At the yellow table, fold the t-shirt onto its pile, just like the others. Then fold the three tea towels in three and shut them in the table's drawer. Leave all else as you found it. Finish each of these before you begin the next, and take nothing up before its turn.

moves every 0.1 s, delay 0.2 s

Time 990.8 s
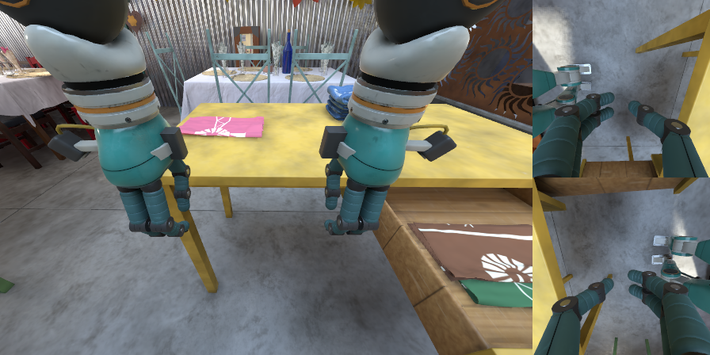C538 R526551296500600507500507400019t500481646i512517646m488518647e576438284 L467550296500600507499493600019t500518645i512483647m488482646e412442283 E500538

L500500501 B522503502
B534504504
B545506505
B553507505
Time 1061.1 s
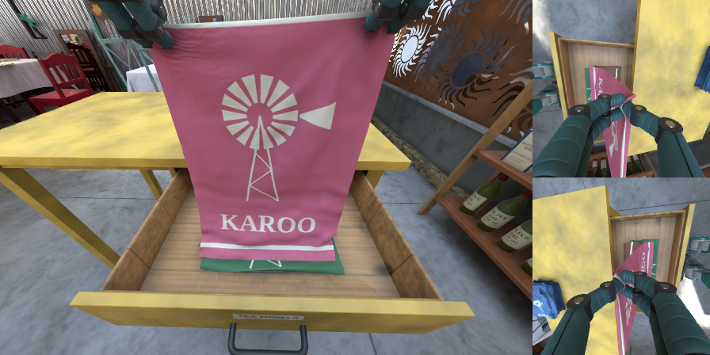C540 R531499315501597526498526403000t500495646i512507647m488505647e589412266 L468501317501596527503473596000t500508643i512497645m488497646e408416268 E500540

R500509514502500500500 L500509515
R500509514 L500509514502500500500
R500509513501500500500 L500509513
R500510513502500500500 L499510513501500500500
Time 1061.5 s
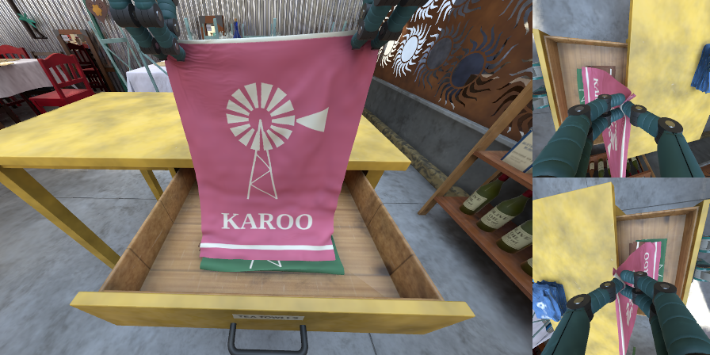C540 R531502320501596528497528404000t500495646i512507647m488505647e587415269 L468505323501596527503473596000t500508643i512497645m488497646e410419272 E500540

R500510513 L500511513502501500500
R500511512501500500500 L500511512
R499509510 L500510510501500500500
R500508509501500501500 L500507508
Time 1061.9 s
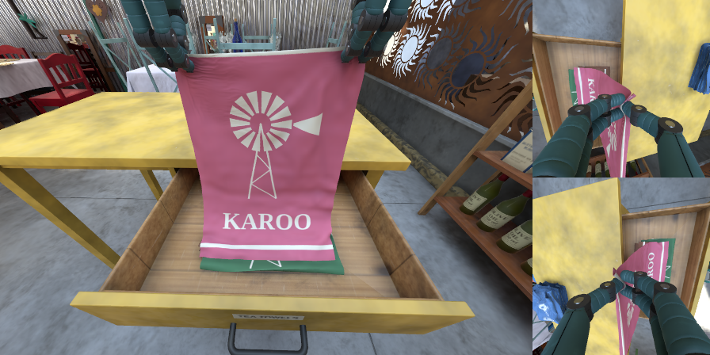C540 R531506326501596529497529404000t500495646i512507647m488505647e585418272 L468509328501595530504470595000t500508643i512497645m488497646e411423275 E500540

R500506506 L500505506
R500504504501500500500 L500504504501500500500
L500502502
hold
